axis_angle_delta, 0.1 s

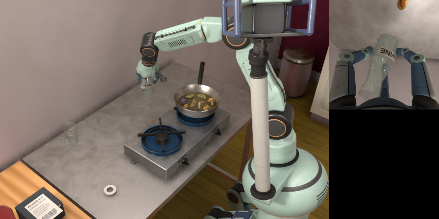R 530 112 195, 31 -19 -93, 53 85 0, 54, tips 0 -36 147, 28 23 150, -27 19 149. Base. Camera -436 1124 1137, 51 -60 -62, -77 -64 -1

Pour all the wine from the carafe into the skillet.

position: 2.9 -0.1 -4.1; rotation: -0.32 -0.68 0.66 11.4; gripper: 3.9; thumb: 0.0 2.2 -0.8; index: -0.8 -1.4 -0.3; middle: 1.0 -0.9 -0.3
base: 0.0 0.0 0.0
